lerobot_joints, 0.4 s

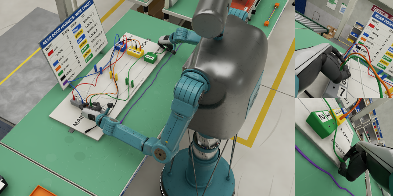R joints 0 30 -12 112 -2 -69 24, 430 -349 12, 3 -28 -96, 100 -8 5, 0, tips 17 36 106, 19 55 108, 7 45 63. L joints 5 20 -5 88 67 -19 28, 547 233 68, 51 -79 -34, -84 -54 -1, 5, tips 18 -32 106, 18 -62 108, 7 -44 69. Torso joints 392. Base. Camera -252 1070 1443, 32 -56 -77, -87 -49 -1
{"right_j1.pos": -0.1, "right_j2.pos": 30.2, "right_j3.pos": -11.8, "right_j4.pos": 112.0, "right_j5.pos": -1.8, "right_j6.pos": -69.1, "right_j7.pos": 23.9, "right_grip.pos": 0, "right_thumb_x.pos": 17.3, "right_thumb_y.pos": 35.8, "right_thumb_z.pos": 106.1, "right_index_x.pos": 18.7, "right_index_y.pos": 55.4, "right_index_z.pos": 107.7, "right_middle_x.pos": 6.6, "right_middle_y.pos": 45.2, "right_middle_z.pos": 62.5, "left_j1.pos": 5.2, "left_j2.pos": 20.0, "left_j3.pos": -4.7, "left_j4.pos": 87.8, "left_j5.pos": 67.1, "left_j6.pos": -19.5, "left_j7.pos": 27.9, "left_grip.pos": 5, "left_thumb_x.pos": 17.8, "left_thumb_y.pos": -32.4, "left_thumb_z.pos": 106.2, "left_index_x.pos": 18.3, "left_index_y.pos": -61.7, "left_index_z.pos": 108.0, "left_middle_x.pos": 6.6, "left_middle_y.pos": -43.5, "left_middle_z.pos": 69.1, "t1.pos": 391.6, "forward.pos": 0.0, "left.pos": 0.0, "turn_left.pos": 0.0}

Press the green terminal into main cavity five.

{"right_j1.pos": -0.1, "right_j2.pos": 30.2, "right_j3.pos": -11.8, "right_j4.pos": 112.0, "right_j5.pos": -1.8, "right_j6.pos": -69.1, "right_j7.pos": 23.9, "right_grip.pos": 0, "right_thumb_x.pos": 17.5, "right_thumb_y.pos": 40.8, "right_thumb_z.pos": 104.0, "right_index_x.pos": 20.0, "right_index_y.pos": 50.4, "right_index_z.pos": 104.7, "right_middle_x.pos": 6.6, "right_middle_y.pos": 44.4, "right_middle_z.pos": 63.2, "left_j1.pos": 5.3, "left_j2.pos": 20.2, "left_j3.pos": -4.7, "left_j4.pos": 87.6, "left_j5.pos": 67.6, "left_j6.pos": -19.4, "left_j7.pos": 27.6, "left_grip.pos": 0, "left_thumb_x.pos": 17.6, "left_thumb_y.pos": -34.2, "left_thumb_z.pos": 106.6, "left_index_x.pos": 19.2, "left_index_y.pos": -53.2, "left_index_z.pos": 108.2, "left_middle_x.pos": 6.6, "left_middle_y.pos": -43.5, "left_middle_z.pos": 74.7, "t1.pos": 391.6, "forward.pos": 0.1, "left.pos": 0.0, "turn_left.pos": 0.0}
